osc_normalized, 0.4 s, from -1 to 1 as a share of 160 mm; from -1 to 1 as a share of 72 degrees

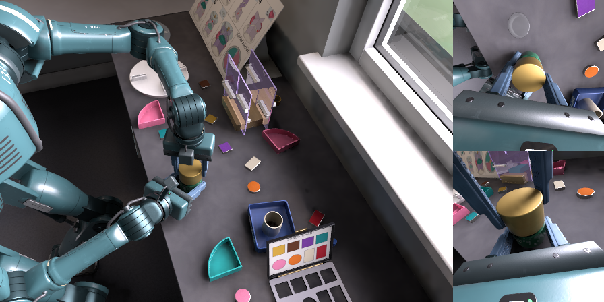R 458 68 770, 50 79 -36, 84 -54 0, 57. L 458 68 822, 0 0 -100, 99 -13 0, 57. Base. Camera 510 -493 1631, 4 61 -79, 100 1 5

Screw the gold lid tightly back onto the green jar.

[0.000, 0.000, 0.000, 0.000, 0.000, 0.000, 0.13, 0.000, -0.001, -0.026, 0.000, 0.000, -0.090, 0.14, 0.000, 0.000, 0.000]
